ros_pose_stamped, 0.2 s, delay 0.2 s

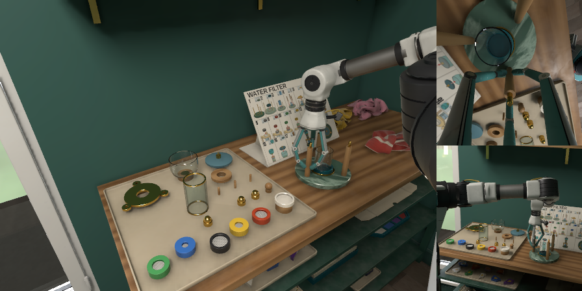R 159 -677 65, 0 0 -100, 12 99 0, 13, tips 0 -12 198, 11 7 200, -11 7 199. Base. Camera 197 157 575, 28 -84 -47, -95 -29 -6
pose: {position: {x: 0.1588, y: -0.6769, z: 0.0653}, orientation: {x: -0.061, y: -0.998, z: 0.000, w: 0.000}}
gripper: {position: 0.0128}
thumb: {thumb_x: 0.0000, thumb_y: -0.0122, thumb_z: 0.1984}
index: {index_x: 0.0109, index_y: 0.0066, index_z: 0.2000}
middle: {middle_x: -0.0111, middle_y: 0.0073, middle_z: 0.1994}
base: {forward: 0.0000, left: 0.0000, turn_left: 0.000}

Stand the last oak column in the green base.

pose: {position: {x: 0.1587, y: -0.6772, z: 0.0646}, orientation: {x: -0.060, y: -0.998, z: 0.000, w: 0.001}}
gripper: {position: 0.0186}
thumb: {thumb_x: 0.0000, thumb_y: -0.0159, thumb_z: 0.1985}
index: {index_x: 0.0139, index_y: 0.0084, index_z: 0.2002}
middle: {middle_x: -0.0142, middle_y: 0.0094, middle_z: 0.1995}
base: {forward: 0.0000, left: 0.0001, turn_left: 0.000}
